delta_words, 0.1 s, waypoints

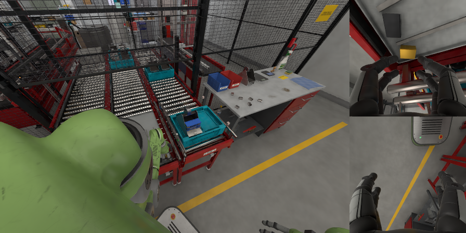R 434 685 -44, 0 100 0, -73 0 68, 126, tips 18 -74 147, 18 74 147, -18 74 147, -18 -74 147. L -44 828 408, 28 96 -1, 0 1 100, 41, tips 18 29 147, 18 -28 146, -18 -28 146, -18 28 146. Base. Head 43 46. Camera 883, 0 72 70, 100 0 0

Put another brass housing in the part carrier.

R right 0 L right 1 down 21 near 1 tipaway 0 open 1t500500500i500500500m500500500r500500500 B500500500 E499500
